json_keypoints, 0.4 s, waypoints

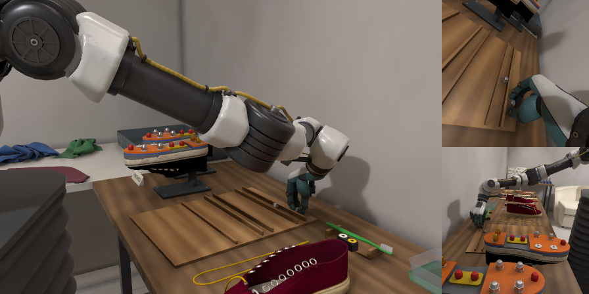R 400 -653 23, 0 0 -100, 98 20 0, 16, tips 15 30 125, 24 62 125, 7 61 125, -10 40 66, -22 39 60. Base. Camera -496 -360 418, 97 -9 -24, -10 -100 -1
{"arm": {"points": [400.5, -653.3, 142.7, 382.2, -656.9, 22.8, 417.6, -649.5, 22.7], "thumb": [15.1, 30.2, 124.5], "index": [24.1, 61.6, 125.4], "middle": [6.6, 61.1, 125.1], "ring": [-9.7, 40.5, 65.7], "little": [-21.7, 39.0, 59.9]}, "base": [0.0, 0.0, 0.000]}

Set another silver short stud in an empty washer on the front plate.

{"arm": {"points": [400.7, -653.1, 140.6, 390.5, -654.9, 20.6, 410.2, -650.8, 20.6], "thumb": [15.2, 33.5, 125.0], "index": [23.4, 59.0, 125.8], "middle": [6.6, 57.5, 125.3], "ring": [-9.7, 40.4, 65.8], "little": [-21.5, 39.0, 60.0]}, "base": [0.1, 0.0, 0.000]}
